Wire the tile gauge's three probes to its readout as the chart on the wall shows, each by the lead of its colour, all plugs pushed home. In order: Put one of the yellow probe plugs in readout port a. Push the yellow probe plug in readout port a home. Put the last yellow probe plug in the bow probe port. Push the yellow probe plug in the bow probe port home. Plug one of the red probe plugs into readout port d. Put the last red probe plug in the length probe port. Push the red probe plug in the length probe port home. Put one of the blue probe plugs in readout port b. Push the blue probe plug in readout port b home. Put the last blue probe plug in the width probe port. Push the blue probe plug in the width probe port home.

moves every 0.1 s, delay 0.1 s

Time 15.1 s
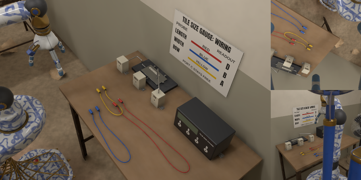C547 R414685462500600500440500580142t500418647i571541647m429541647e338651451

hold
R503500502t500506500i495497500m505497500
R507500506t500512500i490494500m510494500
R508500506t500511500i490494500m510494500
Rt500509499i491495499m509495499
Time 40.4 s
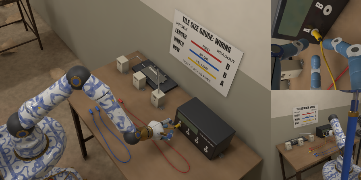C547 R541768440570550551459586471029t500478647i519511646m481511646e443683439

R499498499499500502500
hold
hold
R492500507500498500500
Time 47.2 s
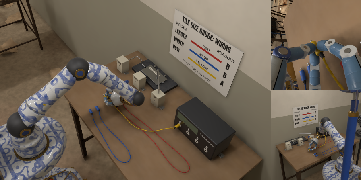C547 R462778497437556554543583463007t500491644i512504646m487504646e440690458

R500495500
hold
hold
R505494496501504500500
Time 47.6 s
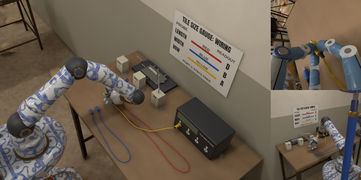C547 R463776497437556554543583463007t500491644i512504646m487504646e439689457

R511488492501509500500
R514487489500514500500
R513490489500518501500
R513492489500519500500
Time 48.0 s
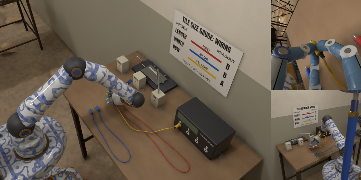C547 R467772494446556563537583458007t500491644i512504646m487504646e439685454

R514493487500519500500
R515495488500519500500
R514496489500519500500m511498495
R514497489500520500500e492490494
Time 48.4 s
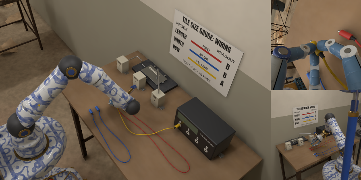C547 R474769490465555576523583450007t500491644i512504646m487504646e436679448

R514498489500520500500
R514499491500519500500
R513499490500519500500
R513499491500519500500
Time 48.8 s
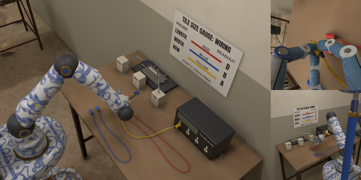C547 R480768486488555583508583446007t500491644i512504646m487505646e433675446

R513499492500519500500
R513500492500519500500i490499495
R513500492500520500500
R513500493500520500500
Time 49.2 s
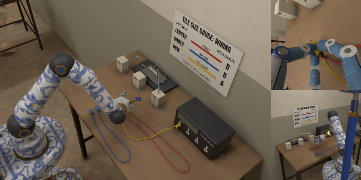C547 R487768482511555583492584446007t500491644i512504646m487505646e430672444

R513500494500519500500i490499496
R514500495500519499500
R514501496500520499500
R514502497500520500500
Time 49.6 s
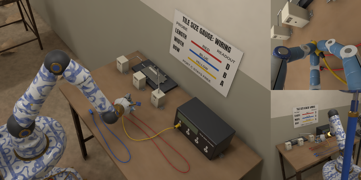C547 R493768480534554577478584451007t500491644i512504646m487505646e426669443

R514502498500520500500
R515502500500519500500
R515503501500520500500
R515504502500520500500
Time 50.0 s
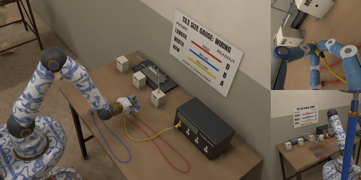C547 R500769479554554565465584459007t500491644i512504646m487505646e423667445

R516505504499519500500
R522508507499516500500m511498495
R527511509500511500500
R527513511500506499500
